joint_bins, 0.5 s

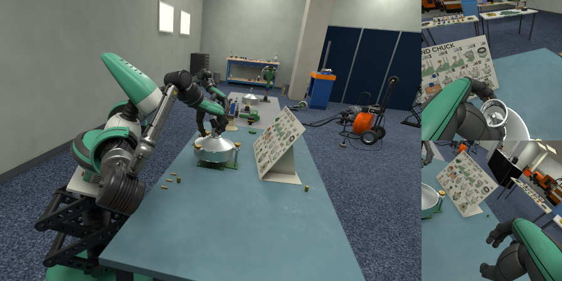R joints 148 85 -67 117 107 -96 29, 418 -303 317, 13 13 -98, 97 20 16, 36, tips 15 21 125, 23 72 126, 6 72 125, -10 40 66, -21 39 60. L joints 133 53 -77 99 115 -70 39, 542 78 273, -21 -48 -85, -91 41 0, 48, tips 15 -14 124, 24 -76 125, 6 -77 125, -11 -42 56, -22 -42 51. Torso joints 82. Base. Camera 218 -1064 598, 24 90 -37, 97 -22 8

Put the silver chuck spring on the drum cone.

128 128 128 128 128 128 128 95 128 128 128 128 128 128 128 128 128 128 128 128 128 128 128 118 135 126 141 121 137 128 86 128 128 128 128 128 128 128 128 128 128 128 128 128 128 128 128 128 128 128
